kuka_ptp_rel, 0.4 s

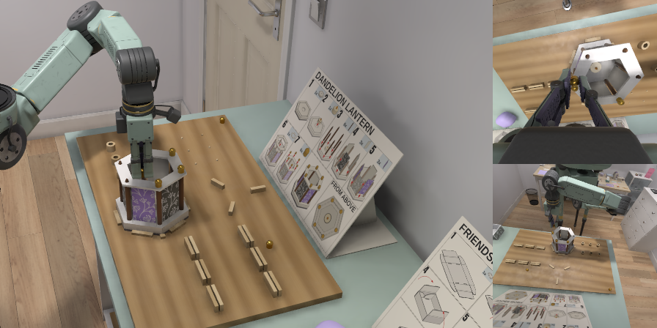R joints -23 113 63 123 56 98 -81, 456 -248 205, 1 0 -100, 46 89 0, 14. Torso joints 607. Base. Camera -122 -1272 1054, 53 62 -58, 78 -62 5

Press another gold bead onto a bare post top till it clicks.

PTP_REL {A1 -5.27, A2 -2.20, A3 -2.44, A4 7.01, A5 -0.83, A6 -0.85, A7 -1.46}
GRIP(12.6)
